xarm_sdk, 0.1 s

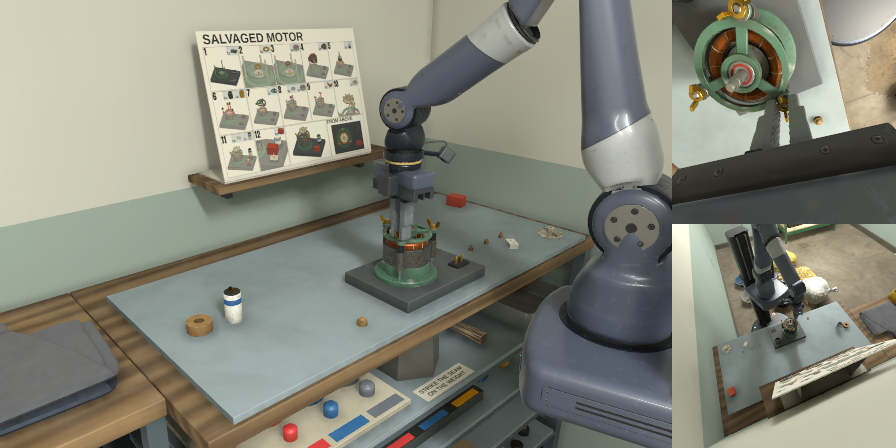R 430 -28 145, -1 0 -100, -91 42 1, 12. Base. Camera 60 850 514, 47 -81 -35, -87 -50 0
arm.set_servo_cartesian([430.4, -28.3, 145.2, 179.7, -0.1, -115.1])
arm.set_gripper_position(96)
base.move(0.0, 0.0, 0.0)

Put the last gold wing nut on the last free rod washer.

arm.set_servo_cartesian([429.4, -27.7, 143.8, 179.3, -0.6, -137.5])
arm.set_gripper_position(212)
base.move(-0.1, -0.2, 0.0)
